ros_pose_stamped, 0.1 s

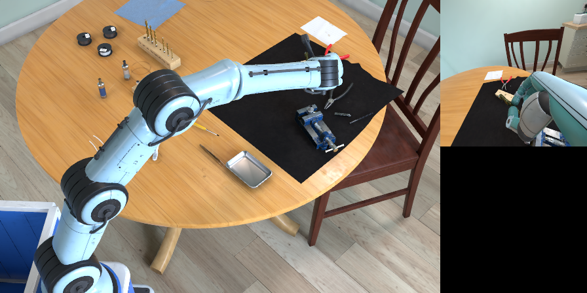R 835 607 178, -44 53 -73, 83 54 -11, 0, tips 21 44 128, 22 66 130, 8 54 75, -12 51 67, -26 50 61. Camera 645 -587 1241, -4 64 -77, 100 5 -1
pose: {position: {x: 0.8350, y: 0.6075, z: 0.1782}, orientation: {x: -0.461, y: -0.806, z: -0.132, w: 0.346}}
gripper: {position: 0.0000}
thumb: {thumb_x: 0.0209, thumb_y: 0.0440, thumb_z: 0.1279}
index: {index_x: 0.0224, index_y: 0.0660, index_z: 0.1298}
middle: {middle_x: 0.0079, middle_y: 0.0536, middle_z: 0.0752}
ring: {ring_x: -0.0118, ring_y: 0.0510, ring_z: 0.0672}
little: {little_x: -0.0259, little_y: 0.0496, little_z: 0.0611}

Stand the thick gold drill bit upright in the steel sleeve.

pose: {position: {x: 0.8405, y: 0.5943, z: 0.1861}, orientation: {x: -0.406, y: -0.785, z: -0.177, w: 0.434}}
thumb: {thumb_x: 0.0215, thumb_y: 0.0489, thumb_z: 0.1257}
index: {index_x: 0.0231, index_y: 0.0616, index_z: 0.1275}
middle: {middle_x: 0.0079, middle_y: 0.0537, middle_z: 0.0751}
ring: {ring_x: -0.0120, ring_y: 0.0510, ring_z: 0.0671}
little: {little_x: -0.0252, little_y: 0.0494, little_z: 0.0617}
